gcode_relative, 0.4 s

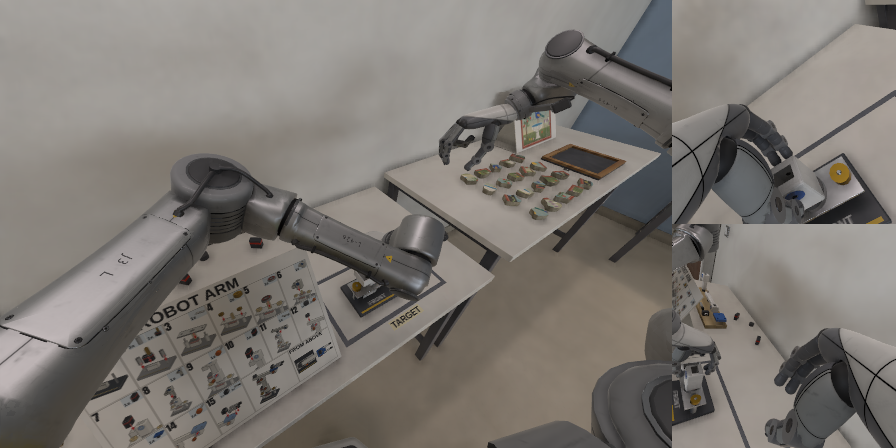R 621 -433 351, -9 26 -96, 50 85 18, 38, tips 14 23 134, 25 78 135, 7 77 136, -11 43 72. L 518 -201 126, 2 1 -100, -93 -36 -3, 47, tips 13 -19 134, 26 -82 135, 7 -83 135, -11 -46 63. Base. Camera 138 -21 633, 74 -15 -66, -20 -98 0

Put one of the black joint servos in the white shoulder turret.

T1 G91 G1 X0.0 Y0.0 Z0.0 A0.0 B0.0 C0.0 S37.8
T2 G91 G1 X1.9 Y1.9 Z24.9 A0.1 B0.1 C1.0 S48.9
T2 M100 (thumb) 0.1 -0.4 -0.5
T2 M100 (index) 0.0 -0.7 -0.1
T2 M100 (middle) 0.1 0.3 0.1
T2 M100 (ring) 0.1 0.5 3.9
